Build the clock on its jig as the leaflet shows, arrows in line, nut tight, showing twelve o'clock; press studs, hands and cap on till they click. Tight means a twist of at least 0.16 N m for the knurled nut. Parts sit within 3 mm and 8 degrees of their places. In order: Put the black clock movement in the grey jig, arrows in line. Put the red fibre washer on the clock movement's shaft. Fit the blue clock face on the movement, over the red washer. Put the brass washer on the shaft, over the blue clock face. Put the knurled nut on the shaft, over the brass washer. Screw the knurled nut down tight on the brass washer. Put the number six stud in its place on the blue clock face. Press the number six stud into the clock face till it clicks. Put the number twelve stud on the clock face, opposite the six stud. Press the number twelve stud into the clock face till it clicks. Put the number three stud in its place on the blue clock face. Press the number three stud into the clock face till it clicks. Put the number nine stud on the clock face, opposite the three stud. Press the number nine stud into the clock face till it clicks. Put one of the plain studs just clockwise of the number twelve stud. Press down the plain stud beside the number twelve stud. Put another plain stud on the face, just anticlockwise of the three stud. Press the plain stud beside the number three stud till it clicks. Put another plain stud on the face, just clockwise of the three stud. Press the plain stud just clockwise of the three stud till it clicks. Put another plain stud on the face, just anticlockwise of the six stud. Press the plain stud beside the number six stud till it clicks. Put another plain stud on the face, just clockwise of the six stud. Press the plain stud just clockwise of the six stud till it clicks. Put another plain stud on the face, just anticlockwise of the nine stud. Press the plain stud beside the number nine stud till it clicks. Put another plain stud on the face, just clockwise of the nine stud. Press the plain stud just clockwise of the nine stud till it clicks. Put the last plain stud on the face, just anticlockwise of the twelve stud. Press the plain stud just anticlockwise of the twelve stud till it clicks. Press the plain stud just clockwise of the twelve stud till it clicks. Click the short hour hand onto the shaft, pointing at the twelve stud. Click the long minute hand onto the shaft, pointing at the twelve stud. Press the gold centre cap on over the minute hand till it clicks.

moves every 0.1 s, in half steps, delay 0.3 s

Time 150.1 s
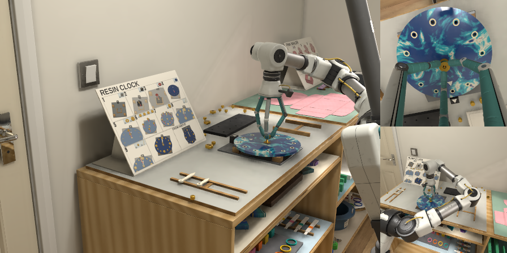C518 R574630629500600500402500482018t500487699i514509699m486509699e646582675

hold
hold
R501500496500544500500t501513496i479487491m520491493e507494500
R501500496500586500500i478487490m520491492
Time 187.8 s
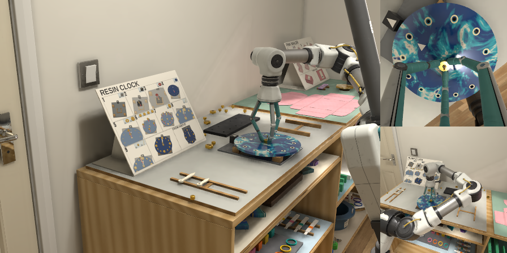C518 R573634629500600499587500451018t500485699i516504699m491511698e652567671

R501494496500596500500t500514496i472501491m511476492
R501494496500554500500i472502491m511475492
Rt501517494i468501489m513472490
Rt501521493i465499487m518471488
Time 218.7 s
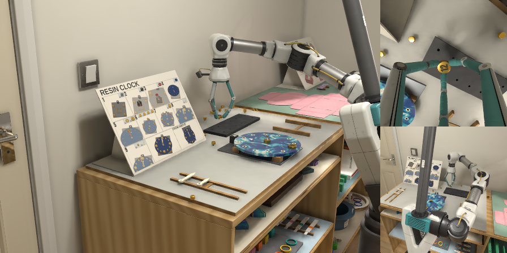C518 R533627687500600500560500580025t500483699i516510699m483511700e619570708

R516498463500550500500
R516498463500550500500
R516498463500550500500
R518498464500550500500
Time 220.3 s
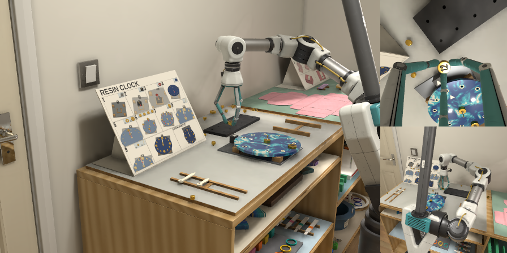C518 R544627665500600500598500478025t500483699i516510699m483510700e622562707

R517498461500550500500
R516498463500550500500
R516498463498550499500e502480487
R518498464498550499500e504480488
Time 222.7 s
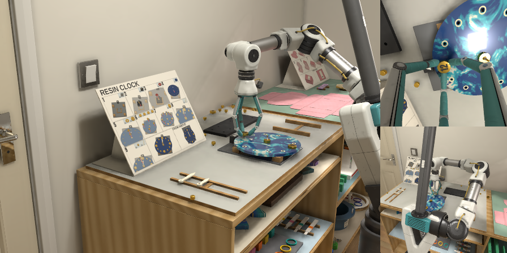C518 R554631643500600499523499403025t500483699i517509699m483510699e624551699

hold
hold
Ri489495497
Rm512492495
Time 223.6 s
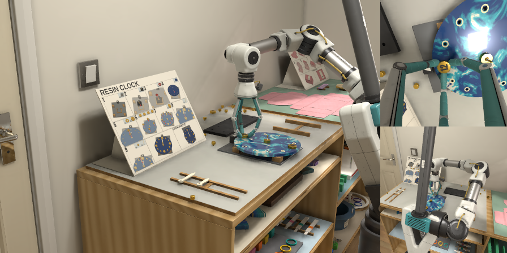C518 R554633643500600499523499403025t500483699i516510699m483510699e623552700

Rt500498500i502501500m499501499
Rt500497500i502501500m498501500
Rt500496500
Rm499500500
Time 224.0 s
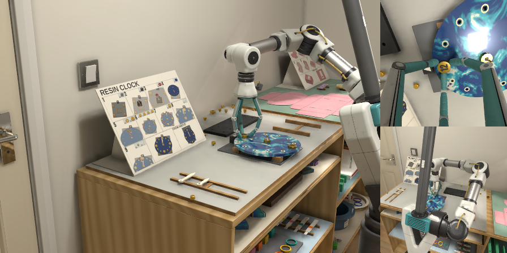C518 R554633643500600499523499403029t500480699i518511699m481511700e623552700

hold
Ri501500501
R502490494
R502476489
R504474476502500501500
R508486464
R509502462503500499500
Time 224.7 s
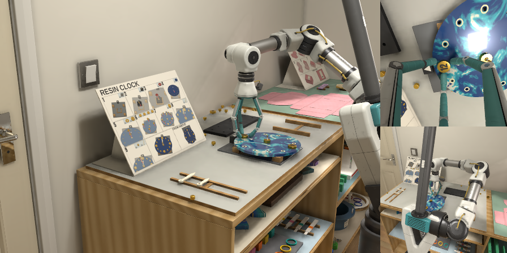C518 R554633643500600499523499403035t500476699i520512700m480512699e624552700

R507512473
R503516485
R500518493
R501518496
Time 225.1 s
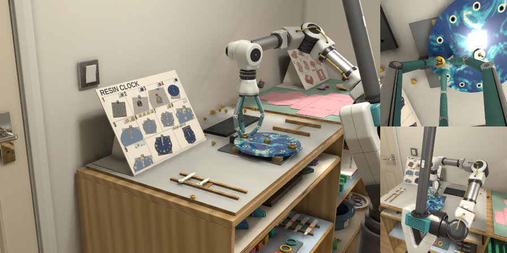C518 R555630639500600500523500403035t500476699i520512700m480512699e623550697

R499518497
R499508497t500501501
R499494497
R497472508
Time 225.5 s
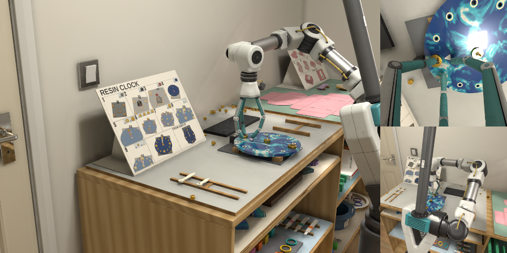C518 R556632638500600501523501403035t500475699i520512700m480512699e622550696

R493448527
R492440536
R495456528
hold
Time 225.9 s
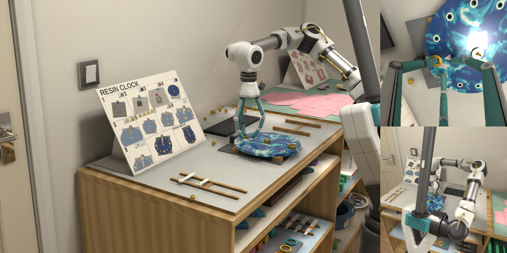C518 R555631638500600501523501403035t500476700i520512700m480512699e622550696

hold
hold
hold
R501490498
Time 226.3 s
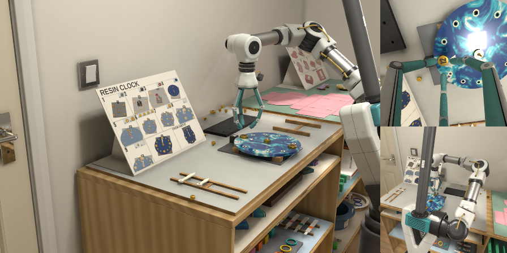C518 R554624643500600500523500403035t500476700i520512700m480512699e625548698

R499486497
R501484496
hold
hold
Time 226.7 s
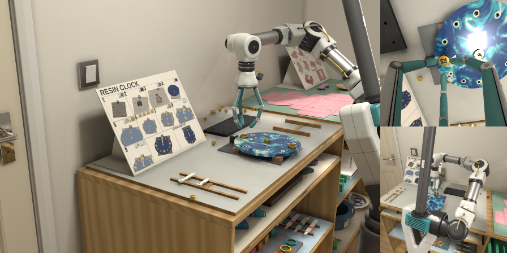C518 R554623643500600500523500403035t500476700i520512700m480512699e625548698

R501498498
hold
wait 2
Rt500497500i503502500m497501500
Rt500491500i507505500m492504500
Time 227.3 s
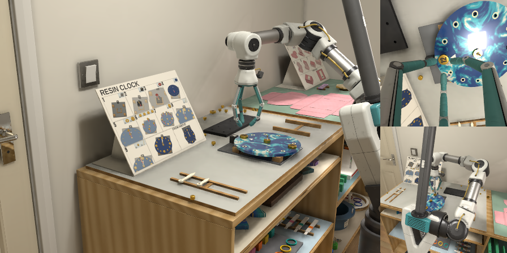C518 R554622643500600500523500403035t500476700i520512700m480512699e625548697

Rt500486500i512507500m488507500
Rt500484500i514508500m486509500
Rt500484500i515508500m485509500
Rt500483500i515509500m485509500
Rt500483500i516509500m485509500
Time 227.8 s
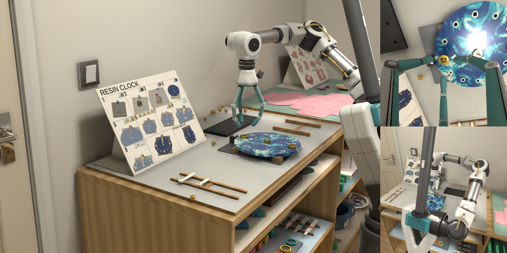C518 R554622643500600500523500403057t500465700i530517700m470517699e625548697

Rt500483500i516509500m485509500
Rt500483500i515509500m485509500
Rt500483500i515509500m485508500
Rt500515500i488493500m512493500
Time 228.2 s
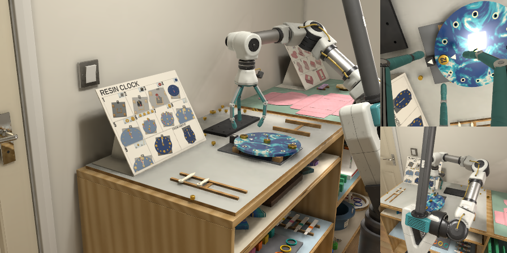C518 R554622643500600500523500403101t500442700i549528700m451529700e625548697

Rt500523501i480489501m519488501
Rt500523501i480489501m520489501
Rt500521499i481489499m518490499
Rt500520499i481489498m517490499
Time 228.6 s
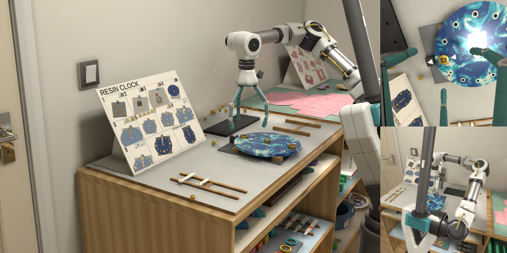C518 R554622643500600500523500403112t500439701i554531701m446531700e625548697

Rt500516499i481489497m514491499
Ri482489496
Ri482489495
Ri482489494m501500500
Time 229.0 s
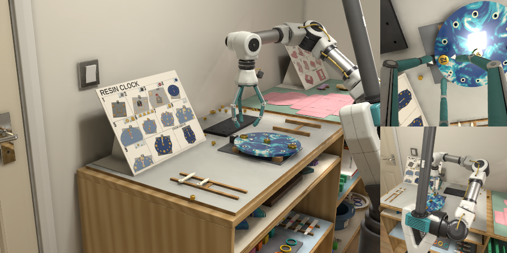C518 R554622643500600500523500403054t500467700i528517700m470517700e625548697

Ri483490493
Ri483490492
Ri483491491
Ri484491490
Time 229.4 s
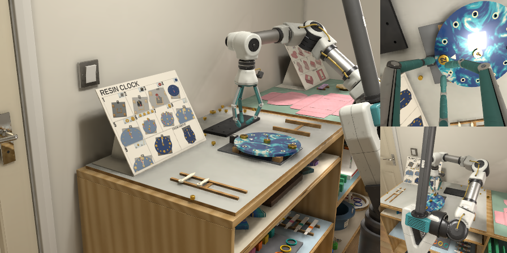C518 R554622643500600500523500403030t500471700i506503693m475515700e625548697

Ri487492490
Ri491494491
R503500509i494496493
R508500535i496498493e520504524
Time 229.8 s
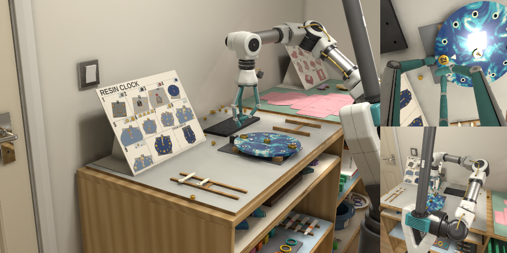C518 R554622643500600500523500403038t500471700i485491682m475515700e625548697

R515502569i497498494
R524504602
R528506624i499500498
R532506636
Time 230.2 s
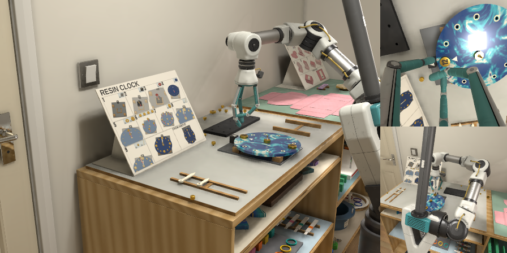C518 R555622646500600500523500403044t500471700i476486671m475515700e626548698

R533506639
R534506640e573526560
R533506639e567528554
R533506639e568528549
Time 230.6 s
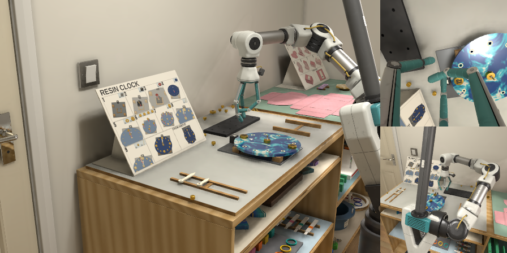C518 R559623666500600500523500403045t500471700i475486668m475515700e636551709

R533506639
R533508642
R531506641502498501500
R533506639
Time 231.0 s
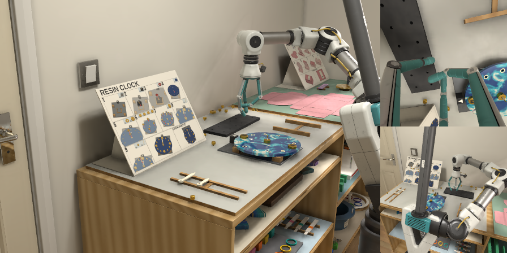C518 R565624690500600499523499403045t500471700i475486668m475515700e648555718

R534506640
R534506640
R533506642e532522517
R533506639e524520514
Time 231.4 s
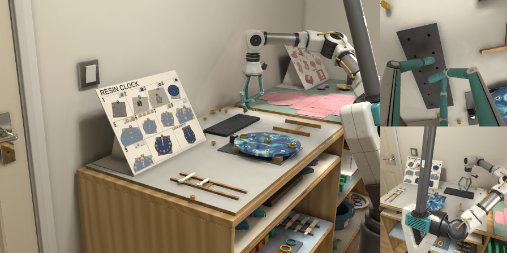C518 R570626713499600499524499403045t500471700i475486668m475515700e657560725

R531504641
R533504639
R534506640
R532508636
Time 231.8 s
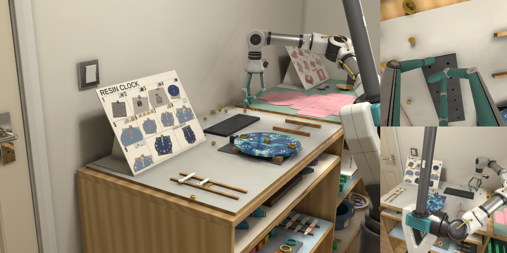C518 R575627736500600499524499403045t500471700i475486668m475515700e664564728

R530512625503498499500
R526520603
R519522574
hold
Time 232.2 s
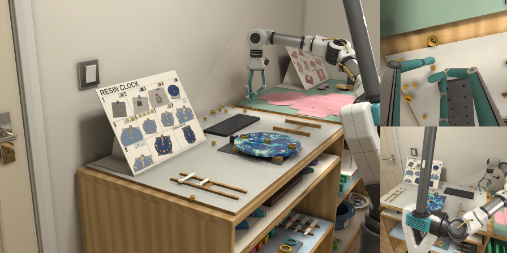C518 R580629759499600499524499403045t500471700i475486668m475515700e665568730

R504506515
hold
hold
R501492496503512499500
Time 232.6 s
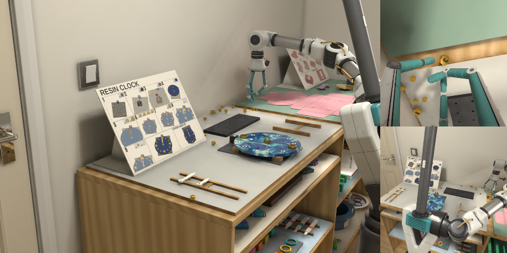C518 R583632772500600499525499403045t500471700i475486668m475515700e663572731

R500484493503524499500
R500482490503538499500
R498484489503544499500
R498490489503548499500
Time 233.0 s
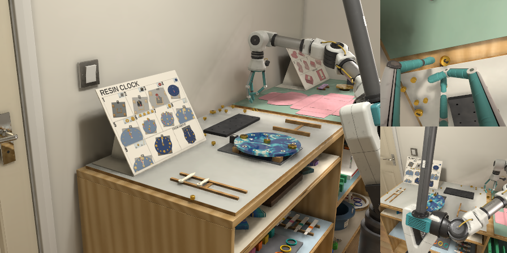C518 R583632772500600500522500402045t500471700i475486668m475515700e663572731

R498492489504550501500
R500494490504550501500
R500496490504550501500e495492497
R500496490504550501500
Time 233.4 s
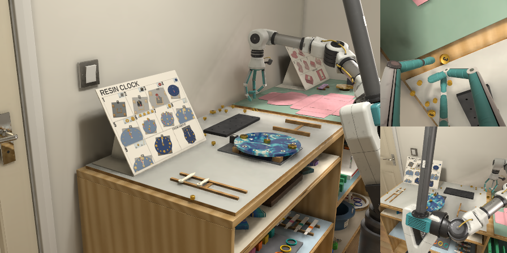C518 R583630771500600502498502400045t500471700i475486668m475515700e663570731

R498496489504550501500
R498496489504550501500
R498498492504550501500
R500498490504548501500
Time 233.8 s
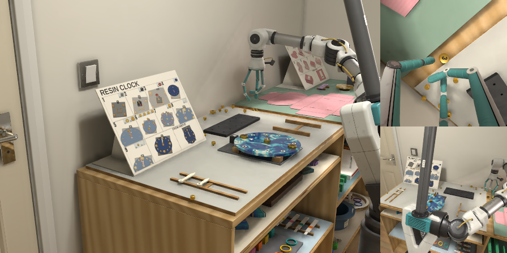C518 R583630770501600504470504405045t500471700i475486668m475515700e663568730

R500496490505548503500
R498498489505550503500
R500498490505550503500
R498500489503550502500
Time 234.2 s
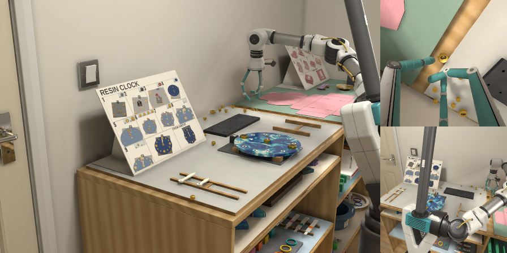C518 R582630769502600506445506417045t500471700i475486668m475515700e663567729

R498500489505550503500
R500502490505550503500
R500504490505550503500
R500506490505548503500e495496497
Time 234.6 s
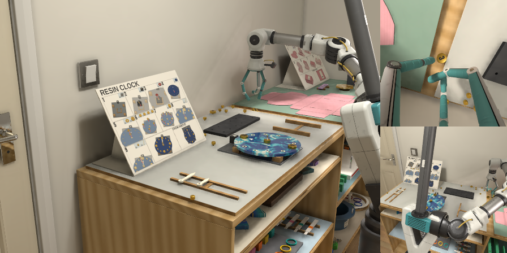C518 R582630768503600508424507436045t500471700i475486668m475515700e664566729

R500512490505548503500
R498522492505542503500
R498530492503534502500
R501524496503522502500
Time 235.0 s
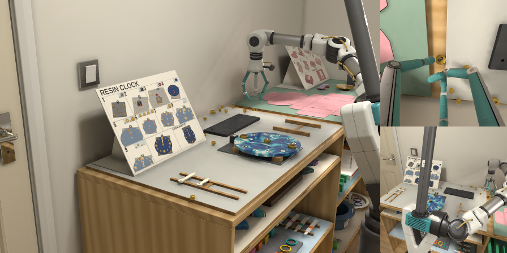C518 R582631767503599510409507460045t500471700i475486668m475515700e664566729

R501514496502512501500
hold
hold
hold
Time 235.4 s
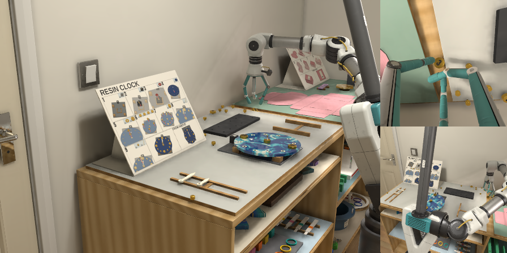C518 R582636766504599512403507477045t500471700i475486668m475515700e664566729

R499508497500506500500
R500518500500514500500
R500530500500514500500
R501534503500512500500
R502534501
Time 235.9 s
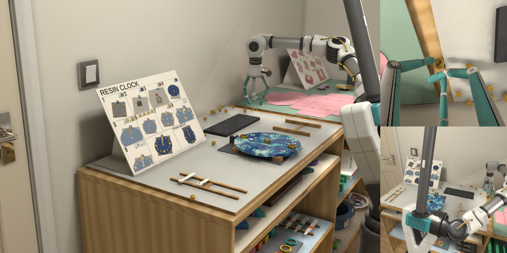C518 R582636766504599512402506479045t500471700i475486668m475515700e664566729

R502528501
R501518498
R501508498
hold
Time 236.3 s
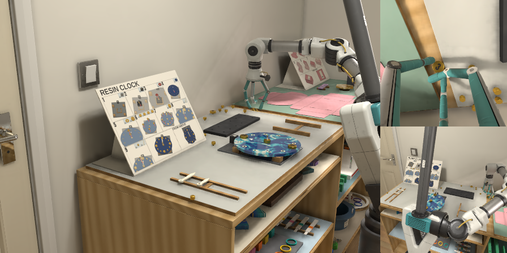C518 R582642767505599511401507486045t500471700i475486668m475515700e664568730

hold
Rt500506500m506497500
hold
Rm505497500
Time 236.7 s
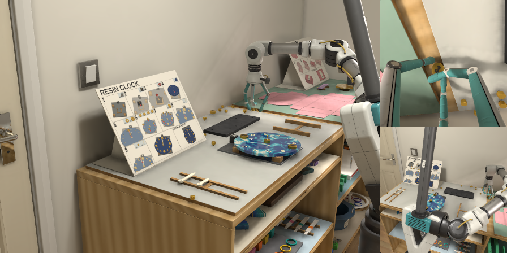C518 R582645767505599511401506486045t500471700i475486668m475515700e664569730

hold
hold
hold
hold
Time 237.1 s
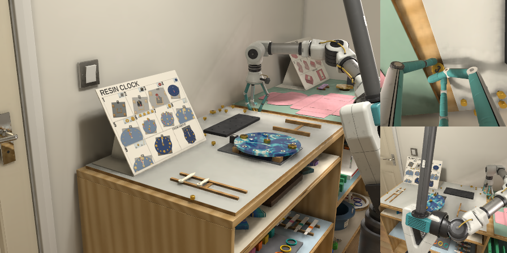C518 R582645767505599511401506486037t500477700i475486668m480512700e664569730

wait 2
R501486496
R501474496
R499460494
R500450493500498500500
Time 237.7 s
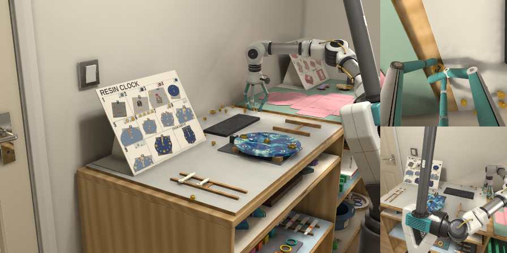C518 R582645767505599511401506486037t500477700i475486668m480512700e664569730

R499438484500490500500
R498432472500482500500
R497442459500472500500
R495462448500464500500
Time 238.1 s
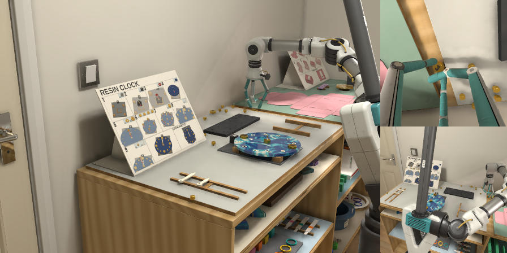C518 R581639767505599511401506486037t500477700i475486668m481511700e664567730

R494482442500458500500
R493494439500456500500e514496500
R493504439500454500500e513500502
R495512441500456500500e514506505
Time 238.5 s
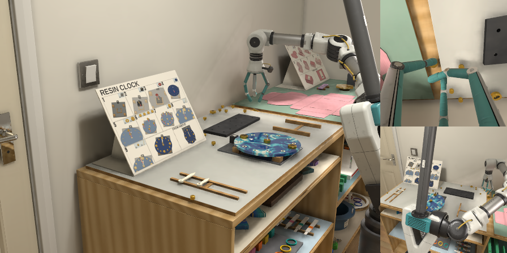C518 R581630761503599512405506470037t500477700i475486668m481511700e665564728

R495528448500462500500e510512507
R497540459500472500500
R497544473500482500500
R499542484
